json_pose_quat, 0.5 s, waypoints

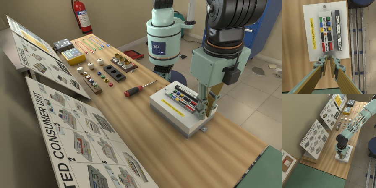R 868 469 94, 0 0 -100, -77 64 0, 13. Base. Camera 1275 465 534, -63 -39 -67, -44 89 -10
{"arm": {"position": [0.868, 0.469, 0.094], "rotation": [0.000, -0.424, 0.905, -0.002], "gripper": 0.013}, "base": [0.000, 0.000, 0.000]}

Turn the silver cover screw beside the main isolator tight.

{"arm": {"position": [0.861, 0.471, 0.094], "rotation": [0.001, -0.749, 0.663, -0.002]}}
